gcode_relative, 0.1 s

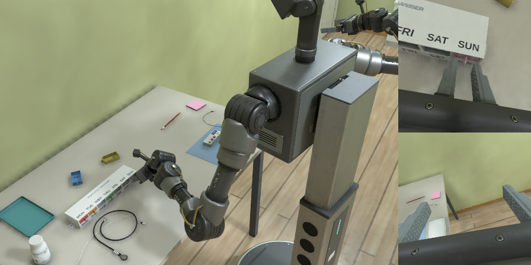R 245 -534 469, 94 3 -34, 4 -100 1, 110. L 520 372 40, 69 13 -71, 18 -98 0, 22. Base. Camera -536 1052 1136, 58 -57 -59, -72 -70 -3

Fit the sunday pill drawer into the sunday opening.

T2 G91 G1 X-12.3 Y-2.1 Z6.5 A0.0 B0.0 C0.0 S61.7
